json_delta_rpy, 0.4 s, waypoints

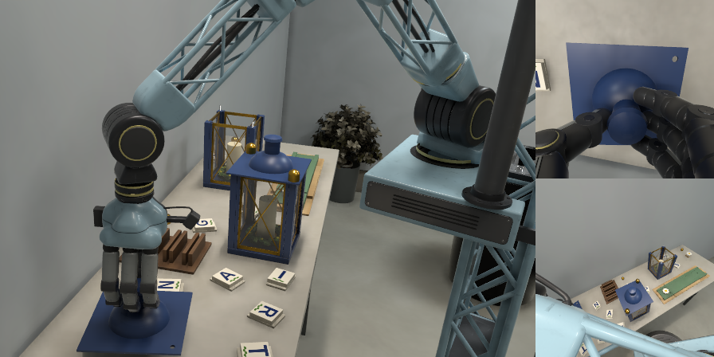R 409 643 119, 0 0 -100, -50 86 0, 31, tips 0 -26 176, 30 18 177, 0 28 179, -30 18 177. Camera -131 1209 651, 44 -81 -38, -87 -50 7

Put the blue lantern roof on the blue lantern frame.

{"arm": {"position": {"x": 8.4, "y": -9.8, "z": 65.7}, "grip": 0.11, "thumb": {"thumb_x": 0.0, "thumb_y": 7.0, "thumb_z": -2.0}, "index": {"index_x": 0.0, "index_y": 0.3, "index_z": -0.6}, "middle": {"middle_x": 0.0, "middle_y": -9.9, "middle_z": -2.9}, "ring": {"ring_x": 0.0, "ring_y": 0.5, "ring_z": 0.0}}}
